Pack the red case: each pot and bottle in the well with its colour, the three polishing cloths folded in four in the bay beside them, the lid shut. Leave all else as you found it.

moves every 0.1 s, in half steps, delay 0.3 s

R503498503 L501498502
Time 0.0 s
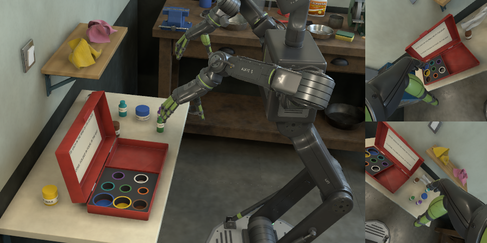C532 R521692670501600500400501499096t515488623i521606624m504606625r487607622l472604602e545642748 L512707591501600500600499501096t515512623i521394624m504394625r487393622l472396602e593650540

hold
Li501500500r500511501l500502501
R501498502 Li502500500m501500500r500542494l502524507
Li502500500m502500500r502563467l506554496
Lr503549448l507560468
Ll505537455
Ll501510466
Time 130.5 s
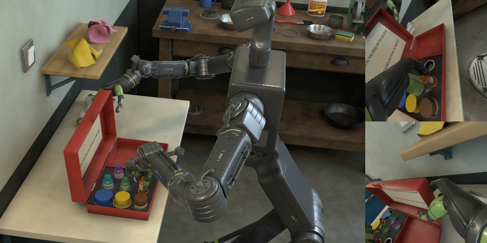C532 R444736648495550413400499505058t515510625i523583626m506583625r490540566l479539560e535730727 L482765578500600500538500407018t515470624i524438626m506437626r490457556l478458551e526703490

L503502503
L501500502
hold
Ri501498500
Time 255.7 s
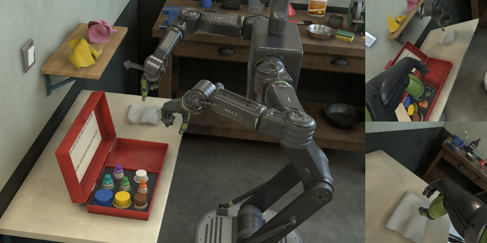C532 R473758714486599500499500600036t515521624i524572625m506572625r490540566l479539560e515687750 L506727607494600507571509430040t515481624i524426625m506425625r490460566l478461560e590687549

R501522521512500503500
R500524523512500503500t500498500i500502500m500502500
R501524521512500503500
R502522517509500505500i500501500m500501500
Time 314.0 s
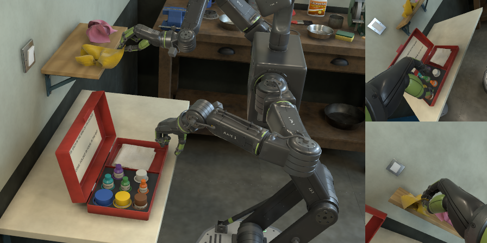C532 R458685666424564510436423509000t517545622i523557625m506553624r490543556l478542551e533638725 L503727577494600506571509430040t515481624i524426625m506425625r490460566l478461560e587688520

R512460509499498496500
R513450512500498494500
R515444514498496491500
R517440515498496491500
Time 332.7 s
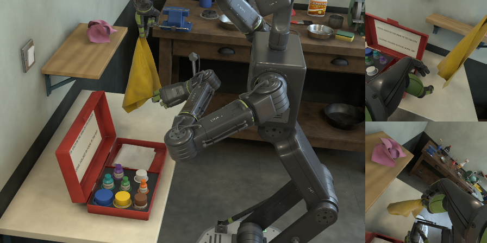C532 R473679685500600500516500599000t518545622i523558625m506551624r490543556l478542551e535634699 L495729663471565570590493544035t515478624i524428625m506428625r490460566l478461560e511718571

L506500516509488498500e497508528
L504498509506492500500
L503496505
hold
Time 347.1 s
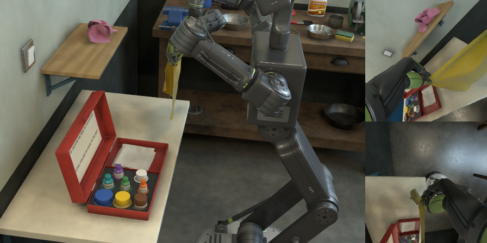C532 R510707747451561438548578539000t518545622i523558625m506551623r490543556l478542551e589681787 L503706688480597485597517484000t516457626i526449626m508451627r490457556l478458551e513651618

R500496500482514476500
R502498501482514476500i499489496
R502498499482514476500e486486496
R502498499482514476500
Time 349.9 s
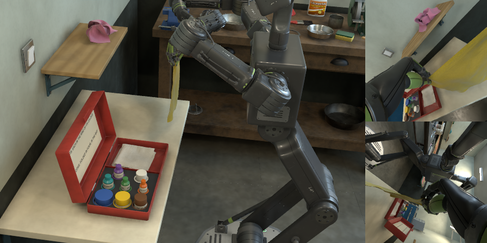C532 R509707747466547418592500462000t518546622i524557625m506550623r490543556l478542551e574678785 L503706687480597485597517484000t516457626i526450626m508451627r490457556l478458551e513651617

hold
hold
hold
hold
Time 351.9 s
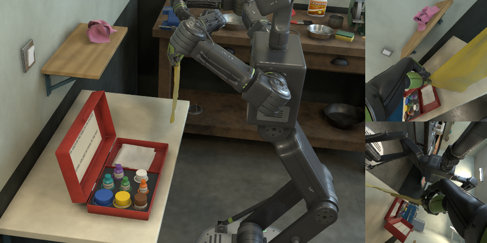C532 R511707746466547418593500462000t518546622i524557625m506550623r490543556l478542551e575679785 L505707687483597485598514484000t516457626i526450626m508451627r490457556l478458551e513652617

R545508481 L539506479498500479500e498502493
R543508480 L538508481496500478500e500496494
R535514485 L533514484497500481500e507488498
R528520487 L526520486498500485500e502496499
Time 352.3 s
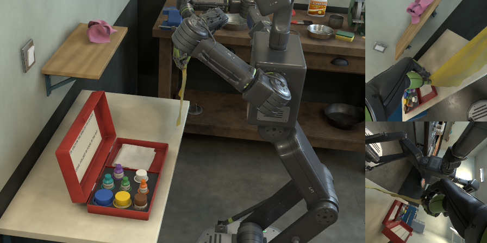C532 R518709744466547418592500462000t518546622i524557625m506550623r490543556l478542551e583683786 L511708684494598483599503483000t516457626i526450626m508450627r490457556l478458551e514649615

R521530491 L517526490499500489500e495510503
R512536495 L512534493e490520508
R505538497 L505538495501500498500e485530510
R501538498 L501540496e485532510
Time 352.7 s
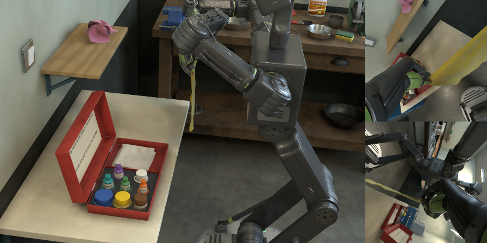C532 R526713740466547418592500462000t518546622i524557625m506550623r490543556l478542551e590688787 L519712681509598481598488483000t516457626i526449626m508450627r490457556l478458551e514648614

R496534499 L497536497
R490526499 L494528498499500502500
R484516500 L488520499501500504500
R475506501 L480512499500500506500e489522501
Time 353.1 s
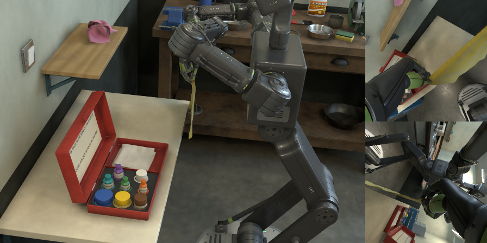C532 R526722740466547418593500462000t518546622i524557625m506550623r490543556l478542551e591689787 L520721681511598481598486483000t516457626i526449626m508450627r490457556l478458551e511653615

R468500502e466492497 L471504498500500506500e485530496
R465496501 L467498499502500507500e489522495
R466494503 L467494499502500509500
R466492503 L466494501502500509500
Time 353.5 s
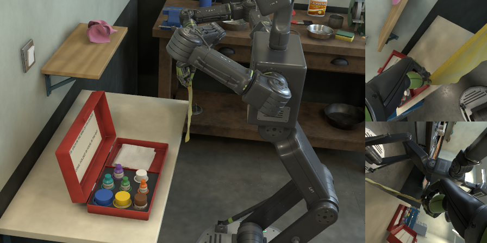C532 R521725741466547418593500462000t518546622i524557625m506550623r490543556l478542551e586687787 L516725681508598480598489483000t516457626i526449626m508450627r490457556l478458551e510657615

R466496503 L466494501502500509500e495512497
R466496503502500501500 L467496499502500509500
R464498503503498503500 L467498499502500507500
R462500502506496508500 L465500501502500507500
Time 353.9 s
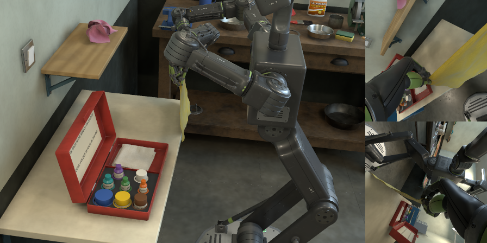C532 R513725741466547418593500462000t518546622i524557625m506550623r490543556l478542551e578685786 L508724682502598482598495483000t516457626i526449626m508450627r490457556l478458551e508660614

R462502502508496510500 L465502501502500509500
R462504502509494513500 L465504501502500509500
R462504502511492513500 L465506501502500509500
R462506502511492513500 L463508500502500509500
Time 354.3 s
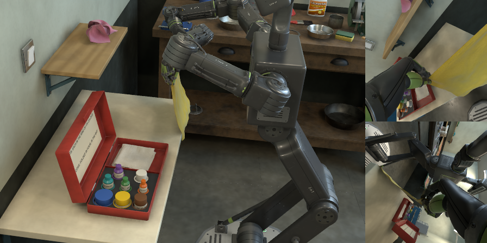C532 R505725742467548419593504464000t518546622i524557625m506550623r490543556l478542551e569683784 L500725683497598483599500483000t516457626i526449626m508451627r490457556l478458551e507662613

R464508503512492516500e461488483 L463508500502500509500
R464510503512492518500 L463508500502500507500
R466514503514492518500 L465512501502500507500
R468520502516490519500 L466518501500500506500
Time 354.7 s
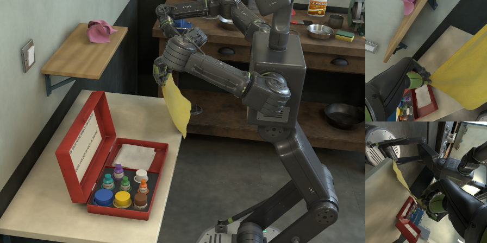C532 R496727743467550420594516470000t518546622i524557625m506550623r490543556l478542551e561681781 L491726683491598484598507484000t516457626i526450626m508451627r490457556l478458551e507663612

R468522502517488521500 L469522500500500506500
R468522502518488524500 L469524500501500504500
R471524500518488524500 L469526500503500505500
R473526501518488524500 L469528500502500507500
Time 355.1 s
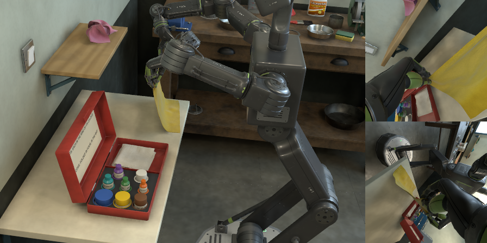C532 R488731744465554423593531480000t518545622i524557625m506551623r490543556l478542551e554680778 L483730684487598484598511484000t516457626i526450626m508451627r490457556l478458551e506666612

R473526501518488524500 L471530500e490540499
R475524501518486524500 L471528500501500504500
R477522502518486524500 L471526498501500504500
R479518501518488524500 L475524500e495532503
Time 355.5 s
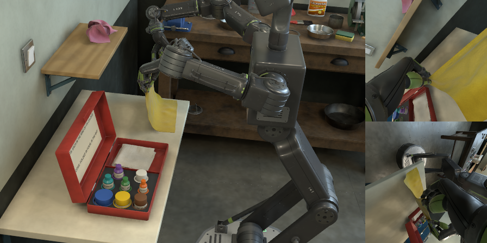C532 R482737744463557426588547492000t518545622i524557625m506551623r490543556l478542551e551680776 L477735685483597485598514484000t516457626i526450626m508451627r490457556l478458551e504670613

R484514500518488524500 L480522499e494542500
R485512500518488524500 L480520499501500502500e496534501
R487512501518488524500 L482518497e498524501
R487512501518488524500 L484516498
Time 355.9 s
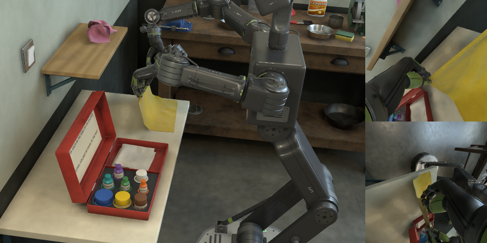C532 R475743745459560431577563509000t518545622i524557625m506551623r490543556l478542551e549679775 L470742686481597485597516484000t516457626i526450626m508451627r490457556l478458551e503678613

R489512501515488521500 L486514498
R491508502514490516500t500514494 L488512499e499522504
R496506501509494511500 L492508498e498526499
R498502499506496508500 L495504495e498526499
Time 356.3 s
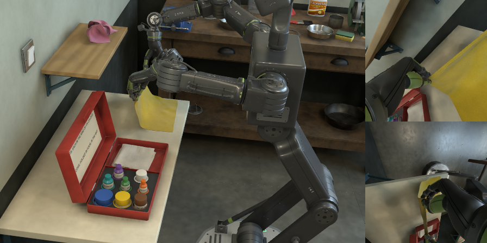C532 R472746745455561434563573525000t517545622i524557625m506551623r490543556l478542551e551679776 L466746686480597486597517484000t516457626i526449626m508451627r490457556l478458551e502683613

hold
hold
L501498496
hold
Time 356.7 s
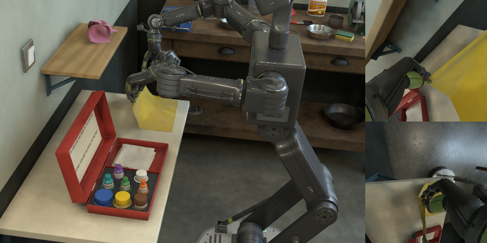C532 R470748745454561436556576532000t517546622i524557625m506551623r490543556l478542551e552679776 L464748686480597486597517484000t516457626i526449626m508451627r490457556l478458551e502688613

R504496501502502501500
R506498500503500503500 L505498495
R511498499505498505500 L509500496
R515500500508496510500 L514502495
R521502499510492515500 L519504493
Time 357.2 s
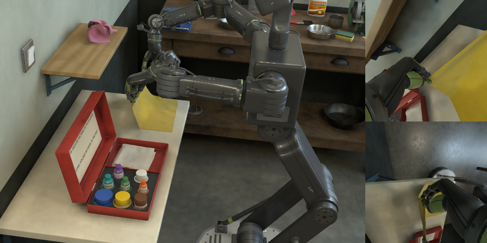C532 R470748745453561436555576533000t517546622i524557625m506551623r490543556l478542551e552679776 L464748686480597486597517484000t516457626i526449626m508451627r490457556l478458551e502688613

R525504499514490518500e540514521 L525504492
R528504497517488521500e540512519 L527506493
R532506498517488521500 L529508493
R534508497515490521500 L531510492
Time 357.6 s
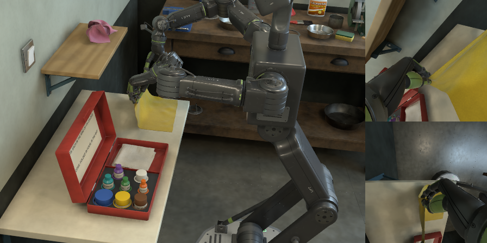C532 R473749745451561437548579539000t517545622i524557625m506551623r490543556l478542551e556679778 L466749686480597486597517484000t516457626i526449626m508451627r490457556l478458551e502689612

R535506495514492518500 L536508491
R536508495512492516500e545524516 L536510491e499498504
R538510496511492513500 L538512492e500498508
R540512498509494511500 L537512493e502508507
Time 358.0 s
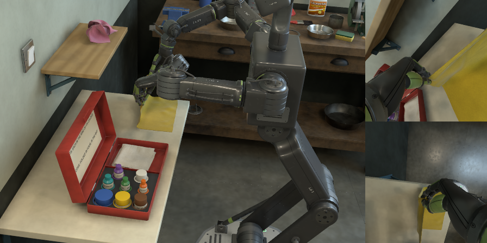C532 R479751744447560440530580553000t517545622i524557625m506552623r490543556l478542551e565681782 L473751686480597486597518484000t516457626i526449626m508451627r490457556l478458551e502690612

R540514496508496508500 L537516493
R540518496506498508500 L538518492e501528502
R540522496 L538522492e502538501
R538524498 L535524493e503538503
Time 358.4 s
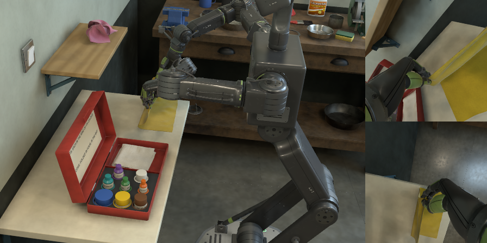C532 R486754744444559441519578560000t517545622i524557625m506552623r490543556l478542551e574685785 L480754685480597486597518484000t516457626i526449626m508451627r490457556l478458551e502691613

R534526497 L531526492e505542503
R532526498 L531526494e506548500
R532528498 L527526493e507540504
R527526499 L524526494e508538502
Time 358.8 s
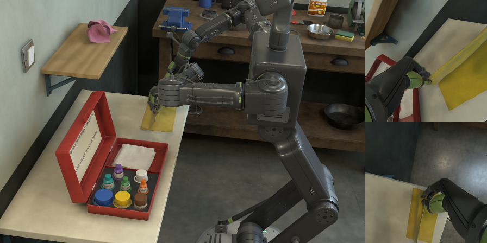C532 R494758743443558442515577562000t517545622i524557625m506552623r490543556l478542551e581688787 L488759684480597486597518484000t516457626i526449626m508451627r490457556l478458551e502698613

R523526500 L522526496e510544501
R521526499 L520526495e510538503
R519524499 L516522494e508528502
R516520500 L514518493e508526500
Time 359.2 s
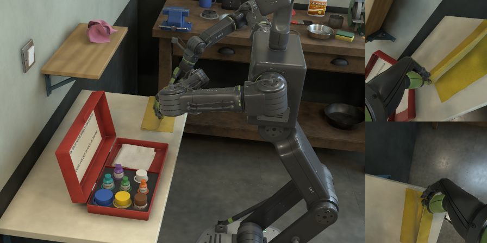C532 R499764742443558442515577562000t517545622i524557625m506552623r490543556l478542551e584690787 L493764683480597486597517484000t516457626i526449626m508451627r490457556l478458551e504706613

R512512501e506508500 L512512495e508526500
R510508501e506510500 L507508496e506520500
L503504497e504514499
L503500497
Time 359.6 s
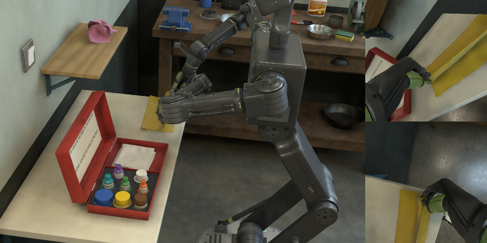C532 R502769742443558442516577562000t517545622i524557625m506552623r490543556l478542551e585691787 L496769683480597486597517484000t516457626i526449626m508451627r490457556l478458551e505713613

hold
hold
R504500501 L503500497
hold
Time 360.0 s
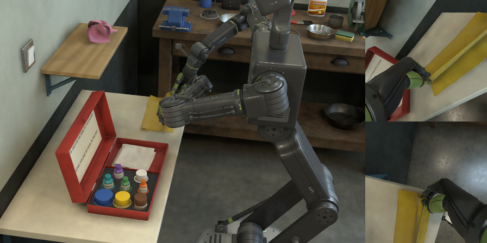C532 R503770742443558442516577562000t517545622i524557625m506552623r490543556l478542551e586692787 L496770683480597486597517484000t516457626i526449626m508451627r490457556l478458551e506716613

R508502502 L505502495
R510504501 L505504495
R510506501 L508508494
R510506501 L508508494
R510506501 L510508494
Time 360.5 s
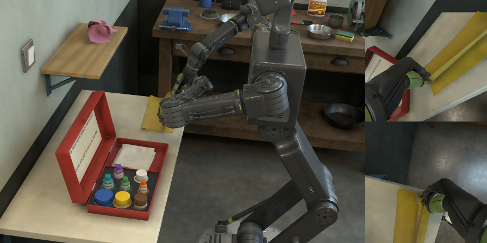C532 R503771742443558442516577562000t517545622i524557625m506552623r490543556l478542551e586692787 L497771683480597486597517484000t516457626i526449626m508451627r490457556l478458551e507717613

R513504499 L510510494498500499500
R510504501 L508510494
R510504501 L506506493
R508504500 L506506493
